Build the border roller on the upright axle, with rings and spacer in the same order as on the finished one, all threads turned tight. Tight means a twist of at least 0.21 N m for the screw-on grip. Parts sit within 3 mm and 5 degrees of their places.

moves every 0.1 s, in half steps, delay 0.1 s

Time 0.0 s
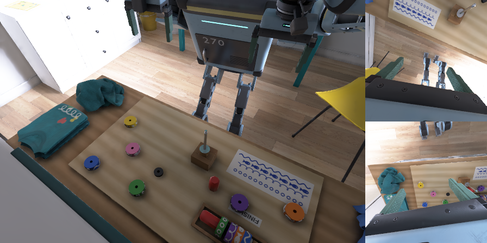C549 R476574405501600500591499459110e423541457 L561581372500600499408500540110e635547368

hold
B501502499
B504507495
B507514490
B510521486
B513527482
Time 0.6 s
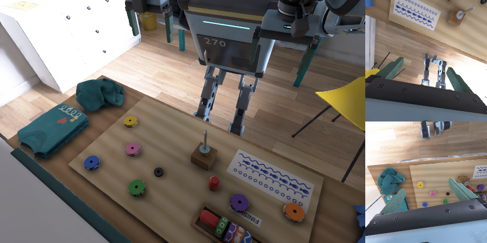C549 R478574402501600499590499457110e426541455 L561581367500600499410500543110e636547361

B516530479
B517532478
B517533478
B516532478
B515529480
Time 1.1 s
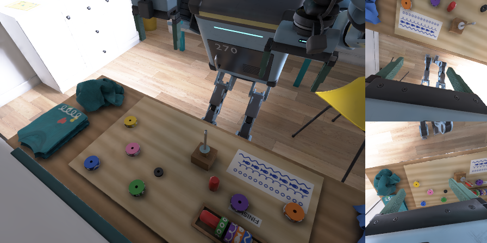C549 R484574393501600500586499449110e436541451 L564581351499600499413500550110e637547339

B512525483
B509519487
B506512491
B503505496
hold
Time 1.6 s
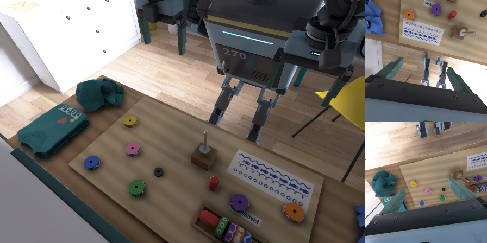C549 R487574388501600500584499446110e442541448 L565581343499600500416500554110e638547328

hold
hold
hold
hold
hold
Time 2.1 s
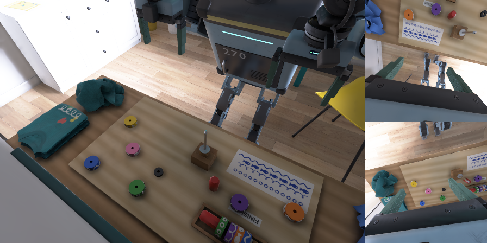C549 R487574388501600500584499446110e441541448 L565581343499600499416500554110e638547328

hold
R488512490502510498466 L504514490504496498466
R473528481506522496500 L505532476508492496500
R457546468508536494500 L506552460512488494500
R444558458510548492500 L510564448514484491500
R436564452510554490500e489532486 L512572442518480491500
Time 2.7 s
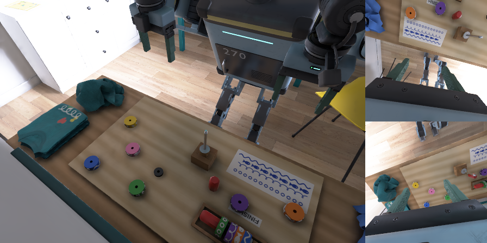C549 R481580384504600503574499433079e440545447 L566587338502600505413500549077e639551326

R436566450510554488500e491532484 L512576442518480491500
R436566448508554488500e491536484 L512578442518480491500
R436566448505554486500e493536480 L512578440520478491500
R436566446503556486500 L512578440520478493500
R436566446503556486500 L512578440520480495500
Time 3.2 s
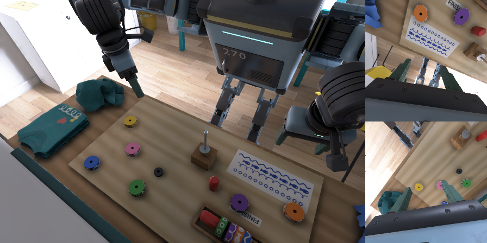C549 R462599369521598505526499404076e437557441 L569610320508596526404500529076e640565323

R438566444501554486500 L510576440520480495500e486536491
R436566444499554484500 L510576442520480495500e476534491
R434566444497556484500 L508572444518480497500e472534489
R434566442495556486500 L508566448516482497500
R436564440493556486500 L506550460512488500500
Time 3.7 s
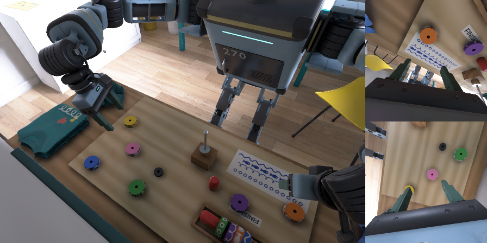C549 R443618354534593491474501403076e437569434 L572631304505589545401500510076e633575320

R436562438491554486500 L503532476508492500500
R436562442490552488500 L502514488
R440558446490550490500 L500504496500498500500
R452542458492538492500
R469528469494526496500
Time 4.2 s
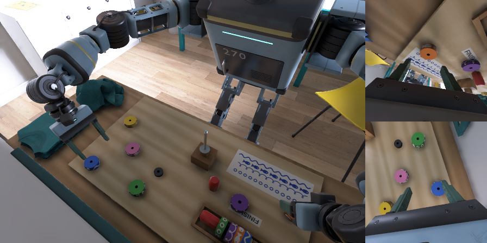C549 R427633340536588469434501425076e441580427 L573637299503587550400500505076e631578319

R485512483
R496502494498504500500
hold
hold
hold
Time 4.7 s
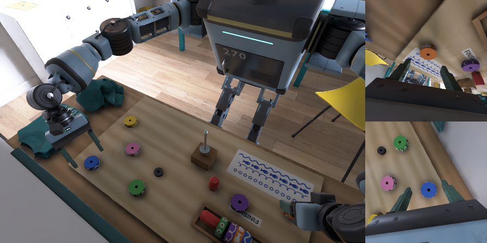C549 R423637336533587463426500433076e443583424 L573637299502587550400500505076e631578319

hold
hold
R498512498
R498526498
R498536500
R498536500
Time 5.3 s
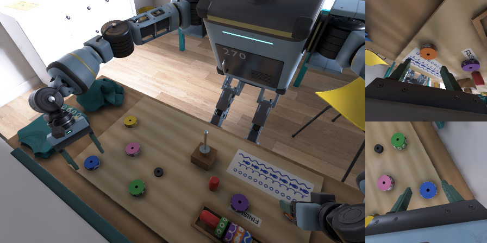C549 R423641336534587463426500433076e443584423 L573637299502587550400500505076e631578319

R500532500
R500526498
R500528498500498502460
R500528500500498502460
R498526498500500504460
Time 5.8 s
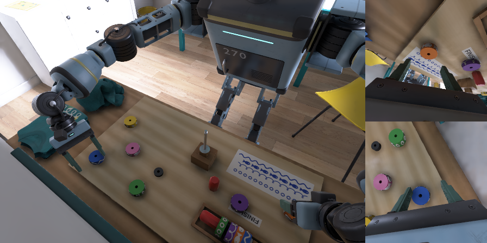C549 R423643336535586463426501432064e445587421 L573637299502587550400500505076e631578319

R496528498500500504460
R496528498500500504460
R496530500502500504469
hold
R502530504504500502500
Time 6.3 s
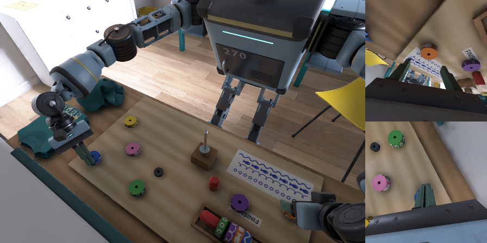C549 R422643335534586462426499433000e445587421 L573637299502587550400500505076e631578319

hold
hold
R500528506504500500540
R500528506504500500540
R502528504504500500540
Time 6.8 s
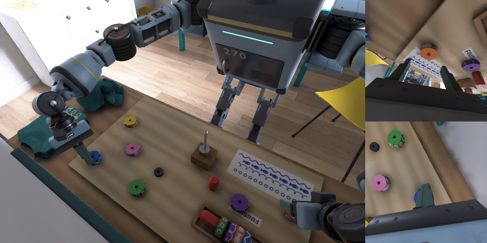C549 R422643335534586461426499433001e444587421 L573637299502587550400500505076e631578319

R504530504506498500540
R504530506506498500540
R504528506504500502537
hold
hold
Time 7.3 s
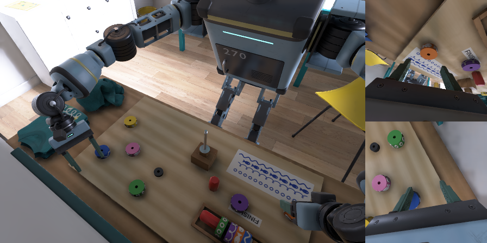C549 R422643336534586462425500433075e445587421 L573637299502587550400500505076e631578319

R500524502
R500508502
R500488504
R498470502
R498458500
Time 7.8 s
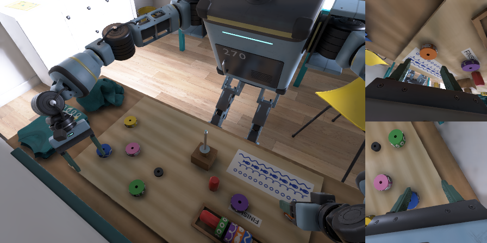C549 R422640336534586463426500433076e443585423 L573637299502587550400500505076e631578319

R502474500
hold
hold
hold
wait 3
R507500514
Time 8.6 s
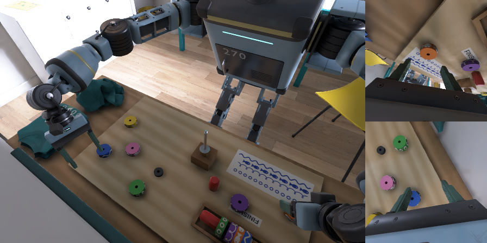C549 R423637336533586463426500433076e443583423 L573637299502587550400500505076e631578319

R515498527e470482547
R522496541
R528498549
R526500543
R517498529502498500500
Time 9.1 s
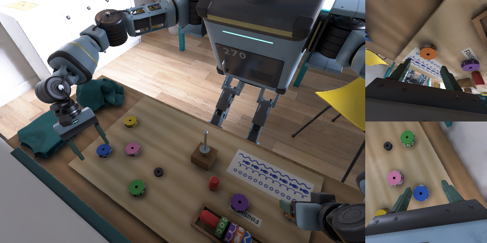C549 R427637344533587463426500433076e435580437 L573637299502587550400500505076e631578319

R509498514
R504500504
hold
hold
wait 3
R500514498
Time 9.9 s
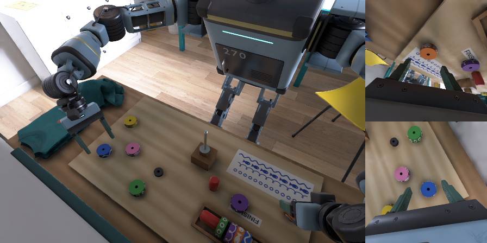C549 R429636348534587464426500433076e433579442 L573637299502587550400500505076e631578319

R498528498
R498536500
R500538500
R502534500
R500524500
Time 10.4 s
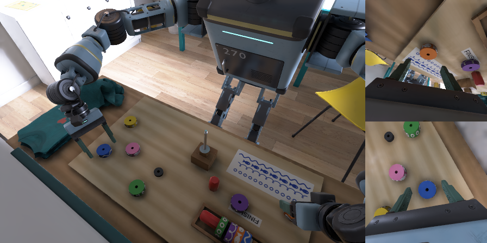C549 R429645348534587464426500432076e434583440 L573637299502587550400500505076e631578319

R500512500
R500504500
hold
R500500500500500500460
R500500500500500500460
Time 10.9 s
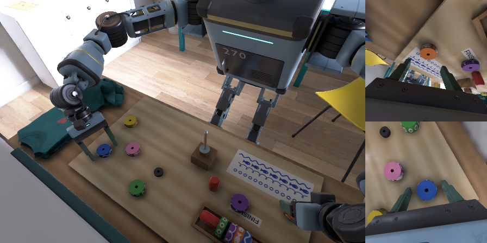C549 R429647348534587464426500433076e434584440 L573637299502587550400500505076e631578319

R500500500500500500460
R500500500500500500460
R500500500500500500490
R500500500500500500490
R500500500500500500490
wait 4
R500482500
R500460500
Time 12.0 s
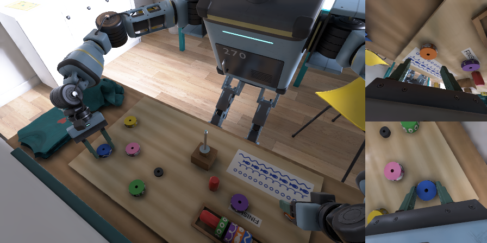C549 R429647348534587464426500433049e434584440 L573637299502587550400500505076e631578319

R508436500
R524424499
R548424496e496456512
R568436495e498456512
R584452495e500464508
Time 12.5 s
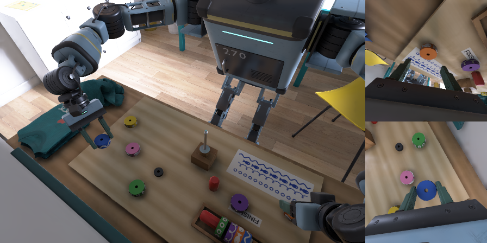C549 R435631348533587463426500433049e433576443 L573637299502587550400500505076e631578319

R592462493e502470504
R596468492e506472498
R596470494
R596470494
R596470494498500498500
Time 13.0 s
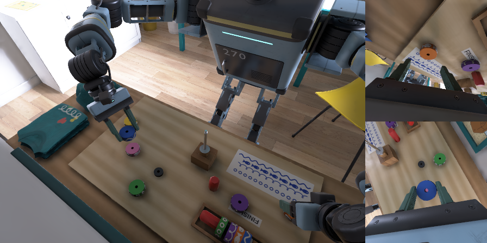C549 R460620346533587464426500433049e434567443 L573637299502587550400500505076e631579319

R596470492
R596470492500500500500e521462471
R596468494
R594470494
R588472495
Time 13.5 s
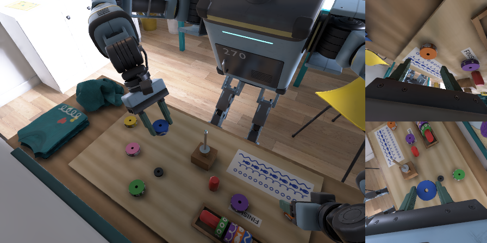C549 R489611344534587463426500433049e440557434 L573637299502587550400500505076e631578319

R580472493
R562480496
R540488496
R520494499
hold
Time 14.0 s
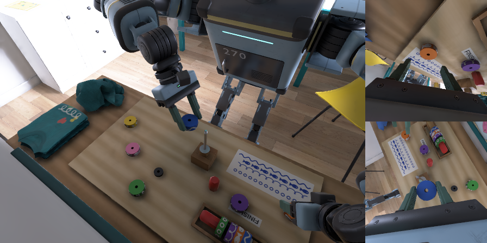C549 R505606343534587463426500433049e445552428 L573637299502587550400500505076e631578319

hold
hold
hold
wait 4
R516500493
R534500487
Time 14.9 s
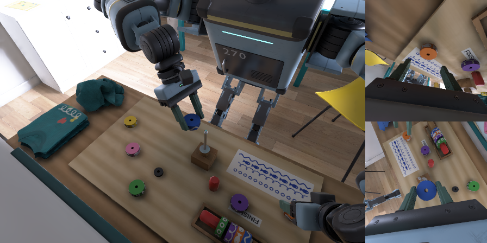C549 R507605342534587463426500433049e446552427 L573637299502587550400500505076e631578319

R543502482e527486471
R541506482
R526510489
R510512496
R502514498
